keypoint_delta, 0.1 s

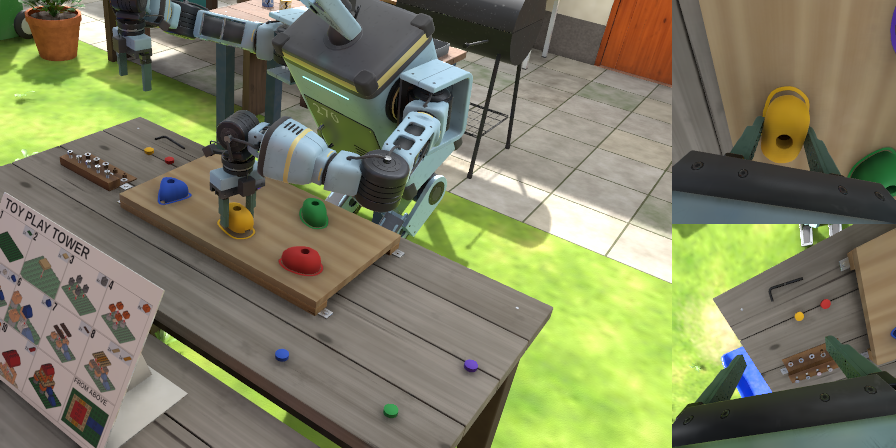R -456 683 1674, 0 100 0, 68 0 -73, 110. L -141 817 1263, 0 100 0, 77 0 63, 54. Base. Camera 1684, 5 54 84, 100 -9 0

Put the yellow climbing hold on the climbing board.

R500500500 L499512501492500494505500505 B500500500
